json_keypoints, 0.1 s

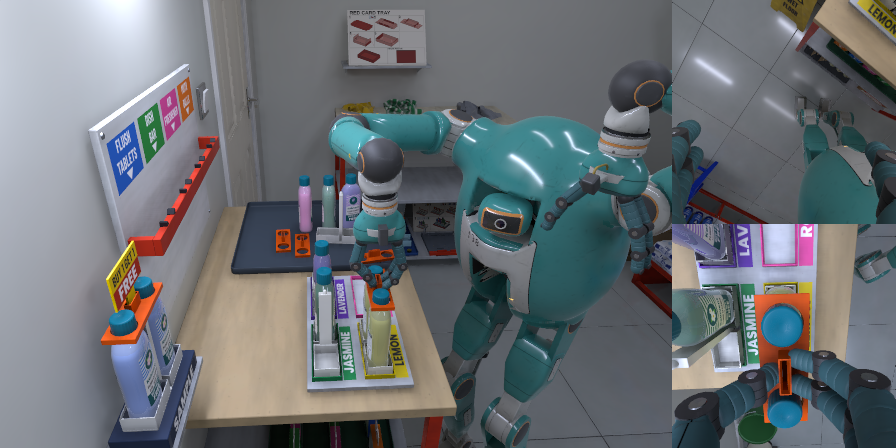R 492 6 185, -2 2 -100, -86 51 3, 3, tips 0 -10 144, 12 11 146, -12 10 146. L 271 255 316, 0 0 -100, 0 -100 0, 126, tips 0 75 145, 12 -74 147, -12 -74 147. Base. Camera 956 521 676, -51 -72 -47, -81 58 0
{"right": {"points": [494.3, 3.6, 305.3, 501.6, -0.3, 185.0, 481.5, 11.7, 185.6], "thumb": [0.0, -9.9, 144.2], "index": [11.5, 10.9, 145.7], "middle": [-11.5, 10.3, 146.2]}, "left": {"points": [270.5, 255.0, 435.9, 270.7, 181.8, 316.0, 270.3, 327.9, 315.8], "thumb": [0.0, 75.1, 145.4], "index": [11.5, -74.1, 146.5], "middle": [-11.5, -74.1, 146.5]}, "base": [0.0, 0.0, 0.000]}

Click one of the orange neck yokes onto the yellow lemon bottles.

{"right": {"points": [494.2, 3.4, 301.3, 500.1, 0.5, 181.0, 482.9, 10.7, 181.6], "thumb": [0.0, 9.5, 133.9], "index": [11.5, -5.0, 138.7], "middle": [-11.5, -6.6, 138.2]}, "left": {"points": [270.4, 255.1, 436.0, 270.6, 181.8, 316.1, 270.2, 327.9, 315.9]}}
